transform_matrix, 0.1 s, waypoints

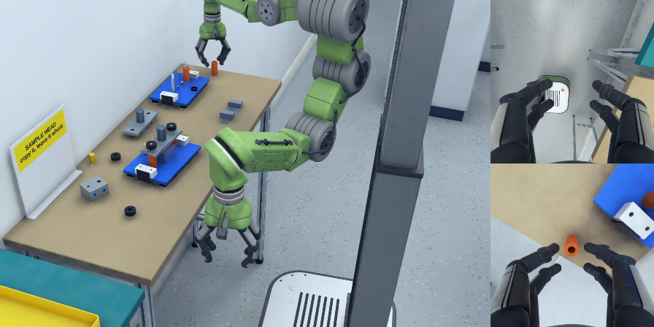R 541 -510 929, 0 0 -100, 87 50 0, 37, tips 19 -27 147, 18 26 147, -18 26 146, -18 -26 146. L 224 504 986, 0 0 -100, 100 6 0, 60, tips 18 38 147, 18 -38 147, -18 -38 147, -18 38 147. Base. Camera 4 1370 1836, 17 -80 -57, -97 -23 2
right matrix: -0.499 0.866 -0.004 0.541 0.866 0.499 0.004 -0.510 0.005 -0.002 -1.000 0.929; gripper: 0.037; thumb: 0.019 -0.027 0.147; index: 0.018 0.026 0.147; middle: -0.018 0.026 0.146; ring: -0.018 -0.026 0.146
left matrix: -0.061 0.998 -0.001 0.224 0.998 0.061 0.001 0.504 0.001 0.000 -1.000 0.986; gripper: 0.060; thumb: 0.018 0.038 0.147; index: 0.018 -0.038 0.147; middle: -0.018 -0.038 0.147; ring: -0.018 0.038 0.147
base: 0.000 0.000 0.000

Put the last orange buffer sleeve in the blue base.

right matrix: -0.491 0.871 -0.001 0.541 0.871 0.491 0.004 -0.510 0.004 0.001 -1.000 0.927; gripper: 0.033; thumb: 0.019 -0.024 0.147; index: 0.018 0.022 0.146; middle: -0.018 0.024 0.146; ring: -0.018 -0.024 0.146
left matrix: -0.061 0.998 0.000 0.223 0.998 0.061 0.001 0.504 0.001 0.000 -1.000 0.986; gripper: 0.061
base: 0.001 -0.001 0.000
